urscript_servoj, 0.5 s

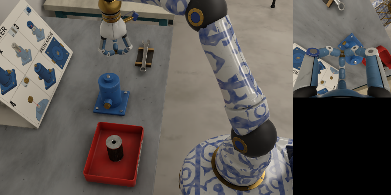R joints 47 35 17 71 -11 74 -135, 492 -329 181, -1 -2 -100, -26 97 -2, 12, tips 0 -13 132, 12 7 132, -12 7 132. Torso joints 528. Base. Camera 281 442 861, 8 -64 -76, -99 -13 0
servoj([0.8146, 0.6152, 0.2893, 1.2466, -0.1981, 1.2987, -2.3520])
rq_move(234)
set_thumb([0.000, -0.013, 0.132])
set_index([0.012, 0.007, 0.132])
set_middle([-0.012, 0.007, 0.132])
set_torso([0.528])
set_base([0.000, 0.000, 0.0000])

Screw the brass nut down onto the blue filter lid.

servoj([0.7321, 0.5213, 0.3507, 1.4284, -0.2061, 1.2284, -2.3547])
rq_move(255)
set_thumb([0.000, -0.007, 0.128])
set_index([0.003, 0.001, 0.125])
set_middle([-0.003, 0.001, 0.124])
set_base([0.000, 0.000, -0.0001])
